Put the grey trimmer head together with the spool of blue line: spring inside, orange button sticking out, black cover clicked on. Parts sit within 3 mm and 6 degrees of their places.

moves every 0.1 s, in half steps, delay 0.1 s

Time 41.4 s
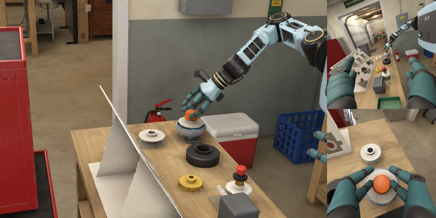C523 R534651599433574499500500600031t519477631i519524631m481526631r481474632e623586655 L599600441460507591589527537112t519566631i519434631m481434631r481566631e692569413

Rt500479500i500521500m500506499r500495498
Rt500485500i500516500m500509500r500491499
Rm500511500r500489500
Rm500513500r500486501
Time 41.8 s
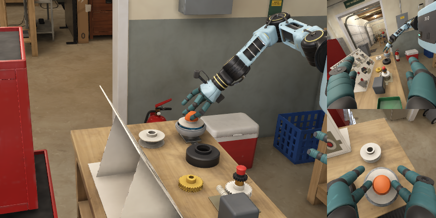C523 R534652599433574500500500600071t519456631i519543631m481532631r481469630e622586655 L599600441460507591589527537112t519566631i519434631m481434631r481566631e692569413

Rm500511500r500488501
hold
hold
R503502503
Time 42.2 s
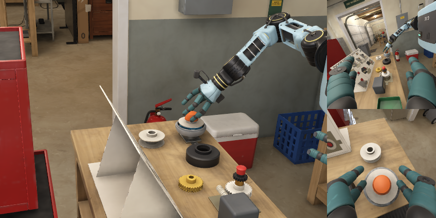C523 R534652599433574500500500600073t519455631i519545631m481543631r481457631e622586655 L599600441460507591589527537112t519566631i519434631m481434631r481566631e692569413

hold
Rm500501500
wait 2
R504494501
R504486499t500501500i500498500m500498500r500501500
R506476487t500505500i500493500m500492500r500507500
R506472470501500498500t500501500i500499500m500499500r500501500
